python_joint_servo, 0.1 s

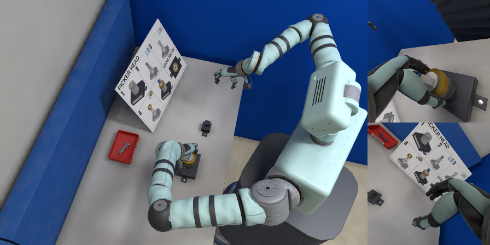R joints 60 75 -62 135 70 -83 96, 416 -197 227, 0 0 -100, 99 17 0, 54, tips 13 6 104, 18 72 105, 4 72 106. L joints 67 55 -87 102 122 -48 -47, 388 113 93, 0 1 -100, 22 98 1, 63, tips 13 -2 105, 18 -77 105, 4 -77 105. Torso joints 305. Base. Camera 117 615 1397, 25 -42 -87, -83 -56 3
right.servo_j([1.045, 1.302, -1.089, 2.365, 1.221, -1.455, 1.678])
right.gripper.move(0.054)
right.move_thumb(0.013, 0.006, 0.104)
right.move_index(0.018, 0.072, 0.105)
right.move_middle(0.004, 0.072, 0.106)
left.servo_j([1.178, 0.967, -1.520, 1.776, 2.126, -0.842, -0.829])
left.gripper.move(0.063)
left.move_thumb(0.013, -0.002, 0.105)
left.move_index(0.018, -0.077, 0.105)
left.move_middle(0.004, -0.077, 0.105)
torso.move(0.305)
base.move(0.000, 0.000, 0.000)

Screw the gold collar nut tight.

right.servo_j([1.046, 1.302, -1.089, 2.364, 1.222, -1.455, 1.677])
right.move_thumb(0.013, 0.005, 0.104)
right.move_index(0.018, 0.073, 0.105)
left.servo_j([1.235, 1.037, -1.654, 1.937, 1.600, -0.525, -0.180])
